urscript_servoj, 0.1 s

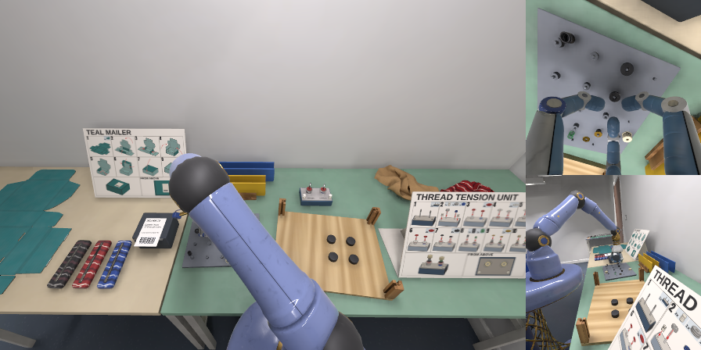R joints -33 50 -21 91 22 44 29, 546 163 51, -1 -1 -100, 90 -44 0, 27, tips 0 -22 133, 18 11 133, -19 11 133. Torso joints 580. Base. Camera 18 126 788, 69 -22 -69, -31 -95 0
servoj([-0.5777, 0.8657, -0.3615, 1.5843, 0.3814, 0.7728, 0.5103])
rq_move(207)
set_thumb([0.000, -0.022, 0.133])
set_index([0.018, 0.011, 0.133])
set_middle([-0.019, 0.011, 0.133])
set_torso([0.580])
set_base([0.000, 0.000, 0.0000])

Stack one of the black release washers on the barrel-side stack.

servoj([-0.5748, 0.8739, -0.3588, 1.5810, 0.3834, 0.7678, 0.5087])
rq_move(206)
set_index([0.019, 0.011, 0.133])
set_middle([-0.018, 0.010, 0.133])
